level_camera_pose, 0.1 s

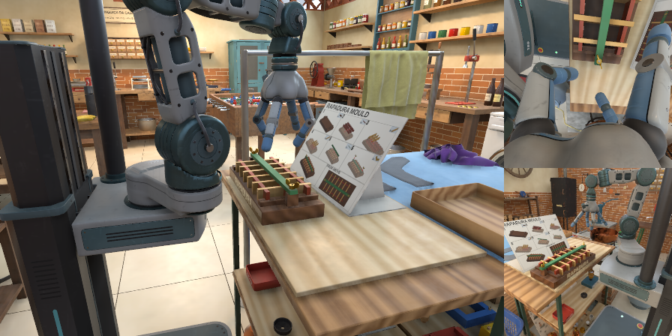R 75 168 737, 1 100 1, 92 -1 -39, 51, tips 0 -36 158, 117 0 145, 0 34 157, -118 0 144. Base. Camera 1187, 0 31 95, 100 1 0
R519542434501600501592499461051t500500500i500500500m500500500r500500500 B500500500

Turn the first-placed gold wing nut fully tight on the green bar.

R518541434500600500592500461060t500496500i507500494m500506500r495500495
